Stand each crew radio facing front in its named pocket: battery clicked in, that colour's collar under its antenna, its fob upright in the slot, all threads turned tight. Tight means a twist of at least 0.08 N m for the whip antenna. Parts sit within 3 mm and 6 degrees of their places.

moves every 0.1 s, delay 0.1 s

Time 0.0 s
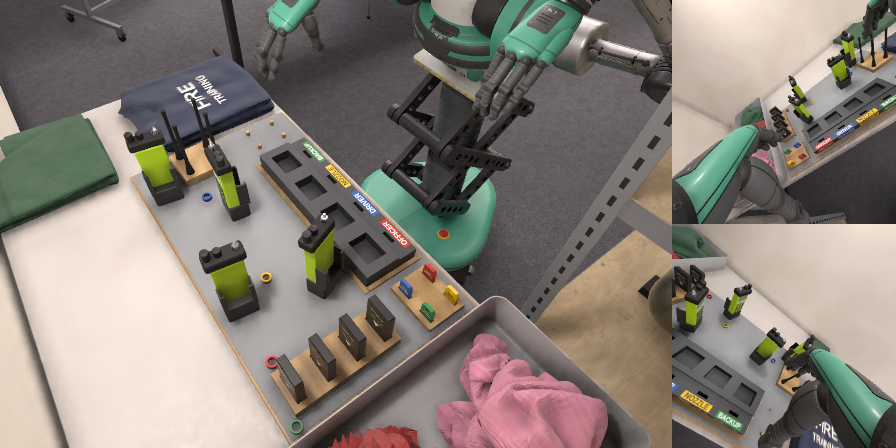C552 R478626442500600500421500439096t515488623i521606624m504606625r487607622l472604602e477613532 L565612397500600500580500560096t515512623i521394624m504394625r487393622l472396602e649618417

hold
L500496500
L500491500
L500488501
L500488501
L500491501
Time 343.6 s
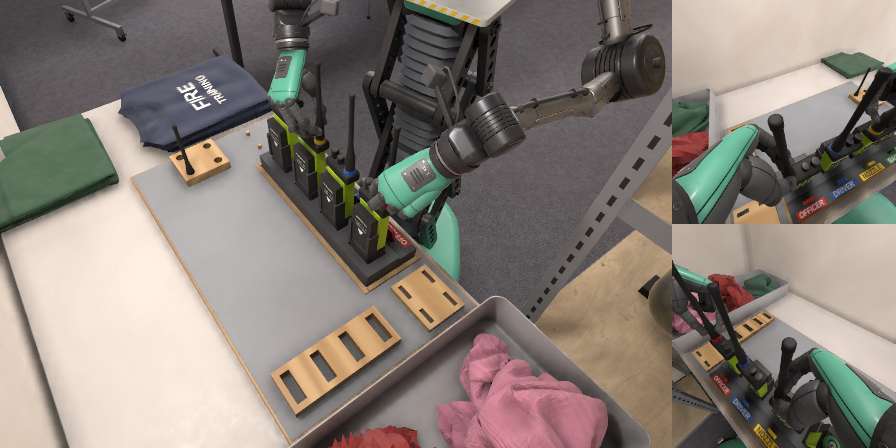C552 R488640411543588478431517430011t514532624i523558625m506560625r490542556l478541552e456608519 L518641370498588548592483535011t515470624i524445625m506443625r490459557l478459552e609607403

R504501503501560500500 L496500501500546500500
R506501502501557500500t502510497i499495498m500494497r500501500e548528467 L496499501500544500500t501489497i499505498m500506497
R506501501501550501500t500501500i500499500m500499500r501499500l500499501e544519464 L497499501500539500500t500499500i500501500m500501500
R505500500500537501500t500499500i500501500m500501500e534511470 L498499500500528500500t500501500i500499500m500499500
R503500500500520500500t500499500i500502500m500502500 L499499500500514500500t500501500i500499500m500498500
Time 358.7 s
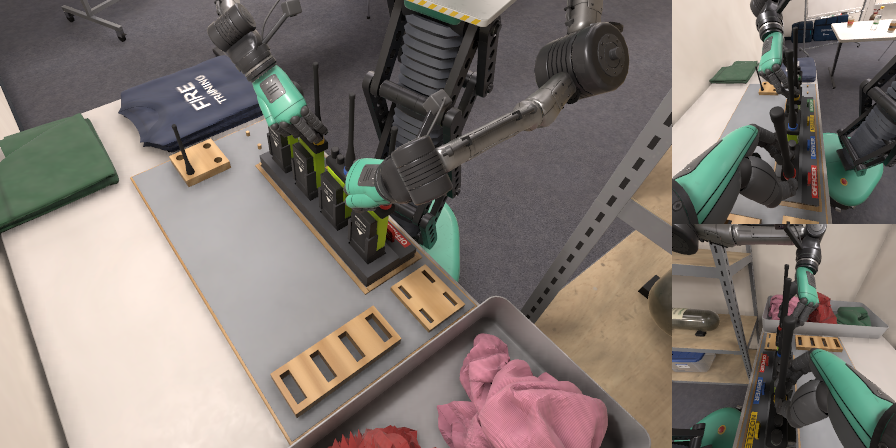C552 R488641411547587518528504404009t511535623i524559625m506561626r491541557l479541552e444593508 L518641370535588533586484453027t515474625i524433625m506432626r490460566l478461560e586596391

R499501502500513500500
R500501502500513500500
R500501503501521500500t510519493i498489496r500502499
R500501504501531500500
R501501505500538500500
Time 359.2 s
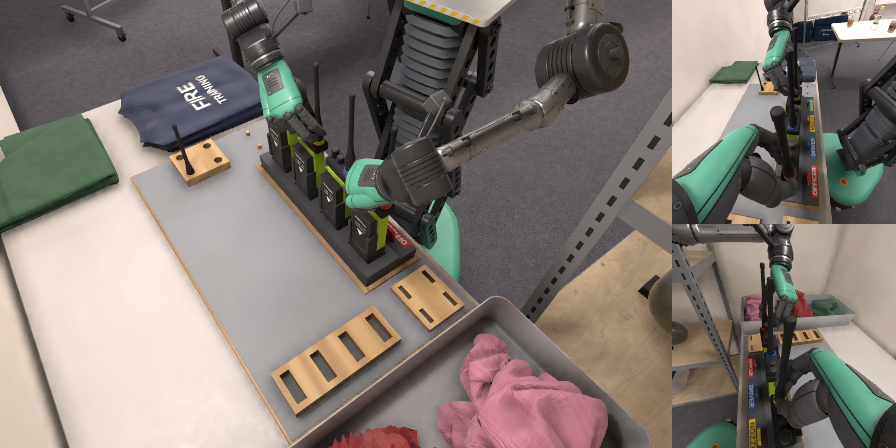C552 R488641411550587503498505400009t511536623i525559625m507561626r490542556l478541551e443592517 L518641370535588533586484453027t515474625i524433625m506432626r490460566l478461560e586596391

R502501505500540499500t511518494i497489496
R502501504500537499500
R502501502500533500500t512518494i496488495
R502501501500527500500
R502500500500521500500i497486494m499492495
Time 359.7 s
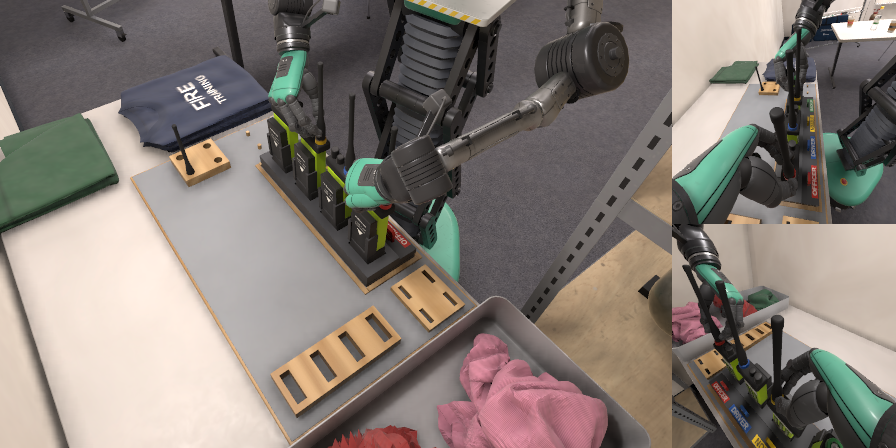C552 R488641412543586472439505421003t515537623i524561626m506550622r490543556l478541551e450602524 L518641370535588533586483453027t515474625i524433625m506432626r490460566l478461560e586596391

R501500500501513500500i497483494m500499500
hold
Rt498511495i499493498
R500500500t497507497i500495498m500501501
Rt496493504i501505502m501505505r500497510l501498508
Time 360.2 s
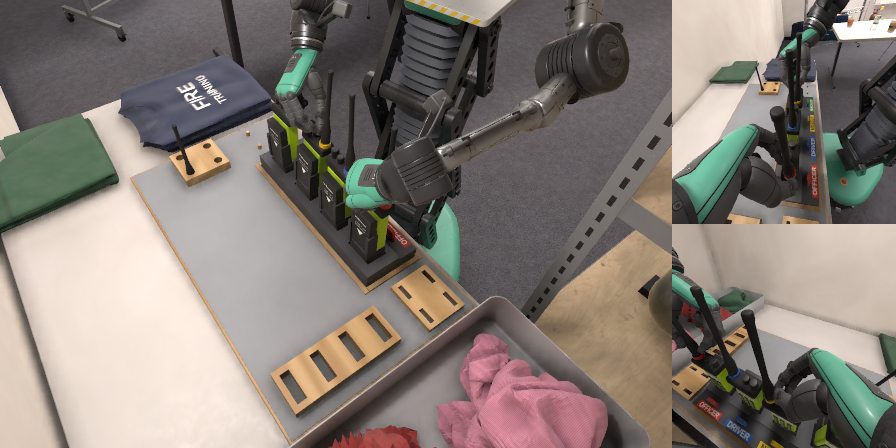C552 R488641412538586467428505431000t518546621i523555624m506547621r490543556l478541551e453605524 L518641370535588533586483453027t515474625i524433625m506432626r490460566l478461560e586596391

Rt497495504m501503505
Rt497497503
Ri501500500m500502501
Rt500505498i500496499m499499499r500501500
R500500500r500500498l500500499 L500500500500498500500
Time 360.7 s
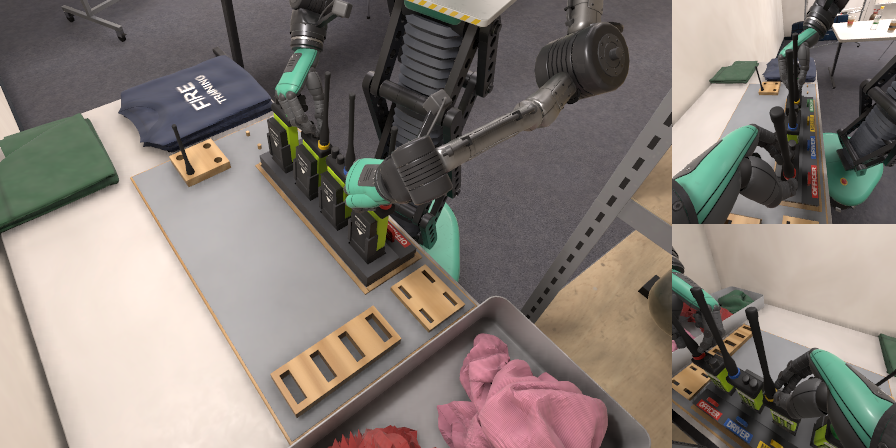C552 R488641412538586467428505431000t516541624i524558625m506551625r490540566l479539559e453604523 L518641370535588533586483453027t515474625i524433625m506432626r490460566l478461560e586596391

Rt499500499i500500499m500502500r500500499 L501500499501486501500
Rt499490500i500507500m501510500l500499500 L503500498503471503500
Rt499484501i501511501m500516501r500500501l500500501 L506501498503457505500
R501499500500499500500t499485501i500510501 L508501498503449505500
R501499499500488500500i500507501r500500501 L509501499502446505500
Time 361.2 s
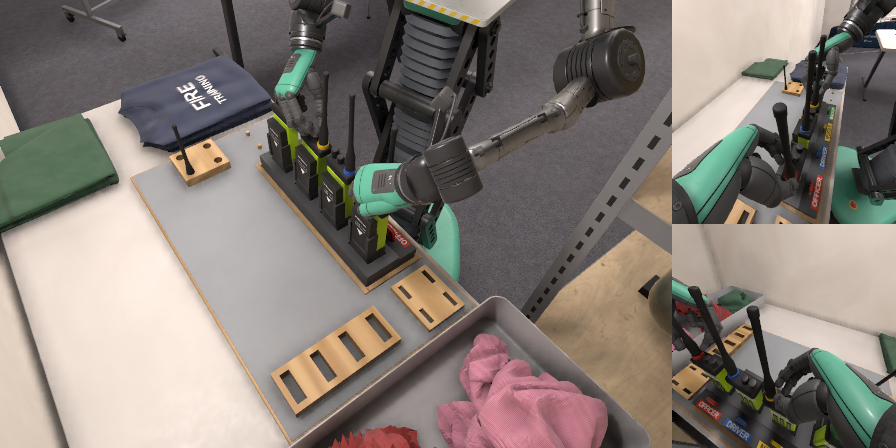C552 R488641412538586467428506431017t515532624i524564625m506563625r490540565l479539559e453604523 L518642370512588547599489496027t515474625i524433625m506432626r490460566l478461560e605602397

R499500498500474500500t500497500i500503500 L507501501501446505500
R497501497500463500500i500500499 L505500503500448504500
R496500497500458500500i500499500 L502500504500450502500e536508534
R496499496500456500500 L501500505500452501500e517518538
R497498494499457500500 L501500505500453500500e499528543
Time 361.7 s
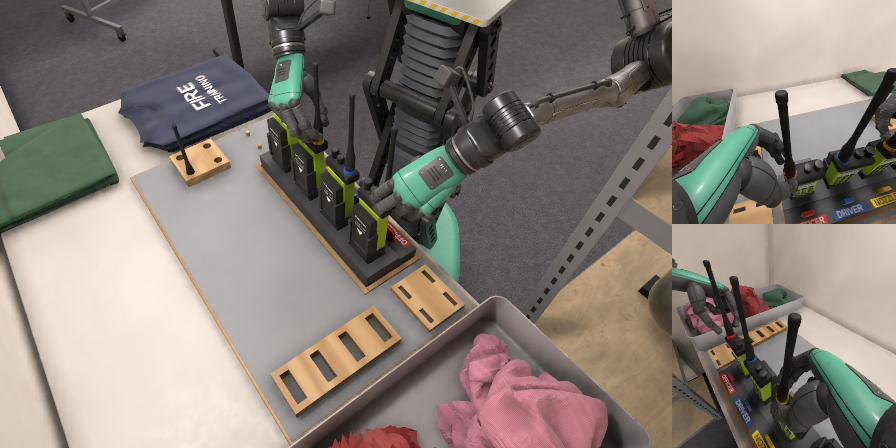C552 R488642412549587492474506404026t515526624i524568625m506567626r490540566l479539559e443592518 L519642370465587535564495577027t515474625i524433625m506432626r490460566l478461560e627607415

R499498494499458499500 L502501504500452500500e482535548
R501498495499461499500 L502501504500449500500e465537551
R502498497499470499500 L501501504500449499500e453533548
R501498499499484500500 L499500505501454499500e449525537
L497500505501466499500e458515524
